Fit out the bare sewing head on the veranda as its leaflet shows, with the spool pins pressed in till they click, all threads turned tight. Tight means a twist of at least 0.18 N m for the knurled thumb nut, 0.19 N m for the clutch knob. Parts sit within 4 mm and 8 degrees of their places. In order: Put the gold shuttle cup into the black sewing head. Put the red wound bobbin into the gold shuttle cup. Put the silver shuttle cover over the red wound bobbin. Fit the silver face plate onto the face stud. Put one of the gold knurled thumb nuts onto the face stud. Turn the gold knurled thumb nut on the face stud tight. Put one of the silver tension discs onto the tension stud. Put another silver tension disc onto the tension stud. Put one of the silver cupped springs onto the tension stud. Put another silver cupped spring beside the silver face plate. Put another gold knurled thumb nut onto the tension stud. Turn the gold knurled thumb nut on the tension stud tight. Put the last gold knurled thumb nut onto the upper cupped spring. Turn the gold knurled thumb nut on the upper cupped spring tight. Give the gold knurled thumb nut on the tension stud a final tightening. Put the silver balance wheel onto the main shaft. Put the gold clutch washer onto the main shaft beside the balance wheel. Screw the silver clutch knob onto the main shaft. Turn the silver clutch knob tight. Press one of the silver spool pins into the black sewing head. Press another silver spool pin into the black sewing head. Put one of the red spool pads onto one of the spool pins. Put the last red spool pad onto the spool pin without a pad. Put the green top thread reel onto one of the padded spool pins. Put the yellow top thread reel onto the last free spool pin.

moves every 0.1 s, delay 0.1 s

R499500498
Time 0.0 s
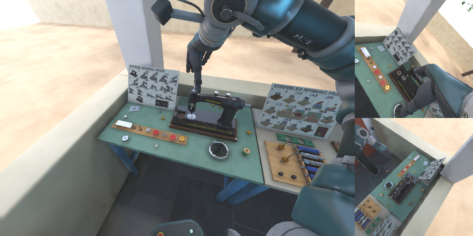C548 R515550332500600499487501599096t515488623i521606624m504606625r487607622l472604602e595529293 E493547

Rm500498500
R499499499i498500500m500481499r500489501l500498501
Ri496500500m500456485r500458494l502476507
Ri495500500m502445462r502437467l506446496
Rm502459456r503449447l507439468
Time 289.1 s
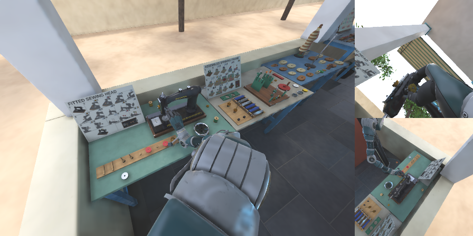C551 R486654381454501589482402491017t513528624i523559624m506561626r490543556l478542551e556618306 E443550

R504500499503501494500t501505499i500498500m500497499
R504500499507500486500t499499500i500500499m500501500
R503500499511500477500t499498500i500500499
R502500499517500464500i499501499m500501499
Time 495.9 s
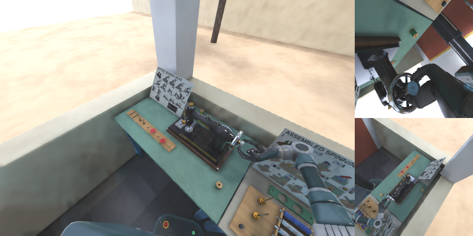C549 R584644323427500568446561442038t515519625i524572625m505572625r490542556l478541551e606610228 E513549

R499498499542500460500t500495500i500505500m500505500r500498503l501498502
R499498500543500460500t500495499i500504500r500499506l501499505
R499498500543500461500t500498500m501502500r500499505
R499498500542500461500l500500503
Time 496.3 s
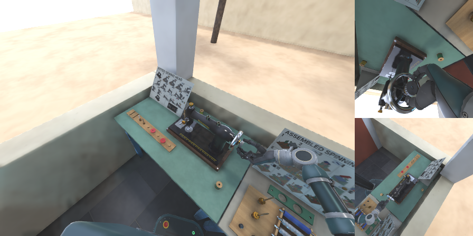C549 R585644323426500568487598486047t515515624i524577625m505577625r490540560l478539555e609609215 E513549

R499498500542500461500t500501500r500500502l500500502
R498498499541500462500r500500502
R498499499540501463500r500500502l501500502
R499499500536501467500r500500502
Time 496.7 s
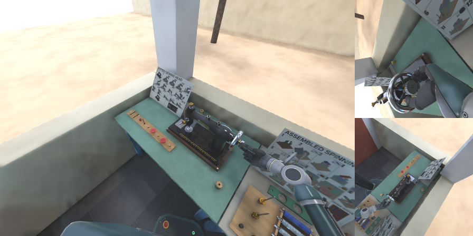C549 R585644323426500567538582542047t515515624i524577625m506578625r490540563l478539557e602613200 E513549

R499499500531501472500r500500502l500500502
R500500500527502475500r500500502e438540501
R499501500520502482500l500500501e441535507
R497500500510501491500
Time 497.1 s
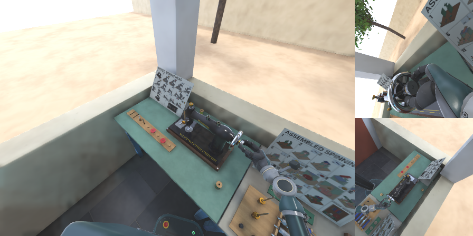C549 R585644324427500568563537568047t515515624i524578625m506578625r490540566l478539559e583626195 E513549

hold
R500500499
Rm500499500
Rt500505500i500495500m500495500
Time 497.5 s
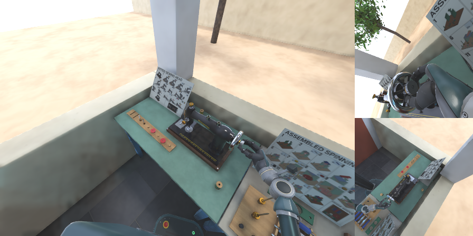C549 R585644324427500568565531570047t515515624i524578625m506578625r490540566l479539560e575631197 E513549

hold
Rt500505500i500495500m500495500
Rt500504500i500495500m500495500
Rt500504500i500495500m500495500
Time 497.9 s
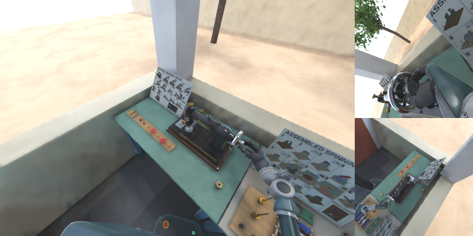C549 R585644324427500568565531569036t515521624i524572625m506572626r490540566l479539560e575631197 E513549

Rt500504500i500501500m500500499
Rt501505499i500498499m500497499
Rt501513497i499494498m500493497r500500498l500500498
Rt502519495i499489498m499489497r500500497l501500497
Rt502519495i499489498m499488496
R499499499494500506500t501520495i499489498r500500497l501501497e520490496
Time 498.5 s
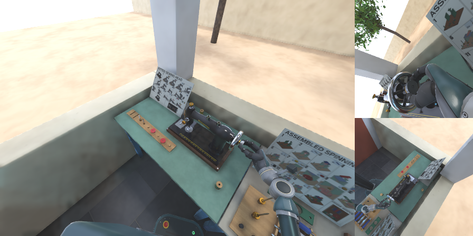C549 R585644324427500568565531570032t515523624i524570625m506571625r490540564l479539557e575631197 E513549

R499499499484500515500r500500497
R499499499477499521500t502520495l500500498
R499499499473499525500r500500497l500500498
R499499499470500528500e544468511
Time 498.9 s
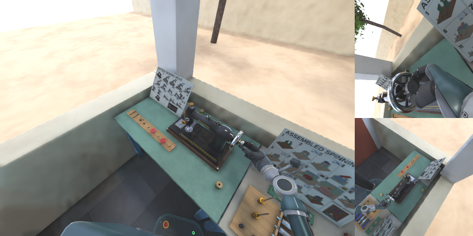C549 R585644324427500568557555562032t514523624i525570625m506570625r490540561l479540555e589623195 E513549

R498500499466500531500t503520495r500501497l500501498
R499500499462500535500
R499500499459500538500
R499500499458500539500m501491497r499501499l500501498
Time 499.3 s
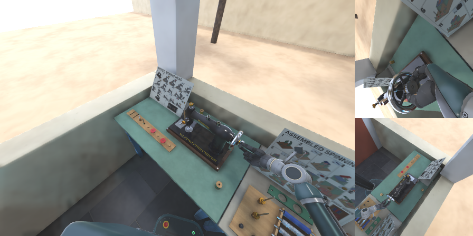C549 R585644324427500568523594525032t515523624i525570625m505570625r491541558l479541553e604612202 E513549

R499500499458500539500
R499500499459499539500
R498500499459499539500t504522494r500501499
R498500499459499539500
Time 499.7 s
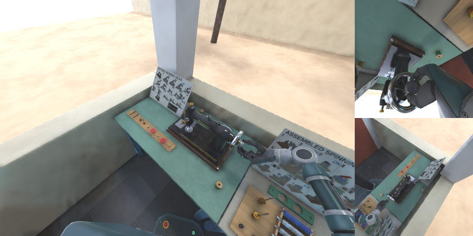C549 R585644324427500568469589466032t514522624i525569625m507569625r490541557l478542551e609609219 E513549

R498500499459500538500
R498500499459500538500
R498500499469500529500
R498500499485500515500
